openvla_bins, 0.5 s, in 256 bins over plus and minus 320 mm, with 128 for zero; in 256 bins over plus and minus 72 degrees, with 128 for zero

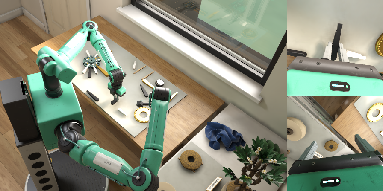R 65 135 1491, -6 65 76, -17 -76 63, 110. L -170 20 1948, -5 66 75, 78 50 -38, 18. Base. Camera 2317, 6 -66 -75

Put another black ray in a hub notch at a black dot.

128 128 128 128 128 128 255 119 95 146 131 89 83 20 128 128 128
